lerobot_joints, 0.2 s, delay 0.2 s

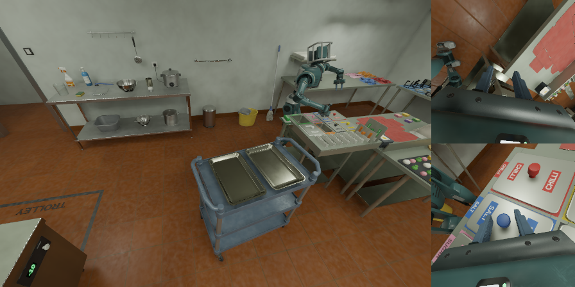R joints 27 77 -49 110 -58 56 -82, 356 -237 949, 0 76 -65, 100 0 0, 47. L joints 60 85 -54 138 79 -80 -48, 367 296 1074, 36 -7 -93, 91 -18 37, 42. Torso joints 469. Base. Camera 424 -2271 1882, -46 61 -64, 78 62 3
{"right_j1.pos": 26.6, "right_j2.pos": 76.6, "right_j3.pos": -49.3, "right_j4.pos": 109.9, "right_j5.pos": -57.7, "right_j6.pos": 56.2, "right_j7.pos": -82.1, "right_grip.pos": 42, "left_j1.pos": 60.1, "left_j2.pos": 84.9, "left_j3.pos": -53.5, "left_j4.pos": 138.0, "left_j5.pos": 79.0, "left_j6.pos": -79.8, "left_j7.pos": -48.0, "left_grip.pos": 38, "t1.pos": 468.9, "forward.pos": 0.0, "left.pos": 0.0, "turn_left.pos": 0.0}

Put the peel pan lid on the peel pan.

{"right_j1.pos": 27.5, "right_j2.pos": 80.6, "right_j3.pos": -46.2, "right_j4.pos": 106.3, "right_j5.pos": -47.9, "right_j6.pos": 60.5, "right_j7.pos": -81.2, "right_grip.pos": 42, "left_j1.pos": 60.1, "left_j2.pos": 84.8, "left_j3.pos": -53.5, "left_j4.pos": 138.0, "left_j5.pos": 79.0, "left_j6.pos": -79.9, "left_j7.pos": -48.0, "left_grip.pos": 38, "t1.pos": 468.9, "forward.pos": 0.1, "left.pos": 0.0, "turn_left.pos": 0.0}
